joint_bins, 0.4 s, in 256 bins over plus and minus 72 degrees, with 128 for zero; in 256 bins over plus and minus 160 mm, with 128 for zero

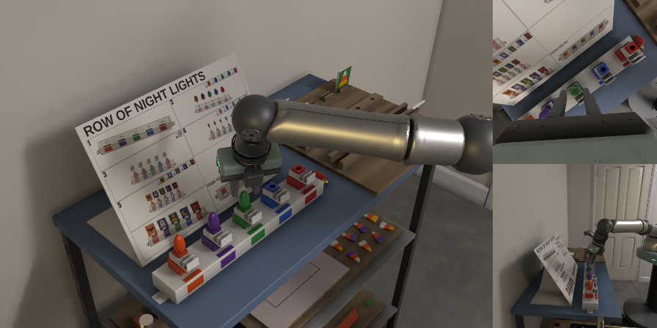R joints -34 77 -71 27 49 86 67, 759 199 990, 18 -29 -94, -85 -53 0, 31. Torso joints 537. Base. Camera 493 1015 1703, 24 -76 -61, -95 -30 0

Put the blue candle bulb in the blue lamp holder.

119 114 124 161 132 113 91 82 128 128 128 128
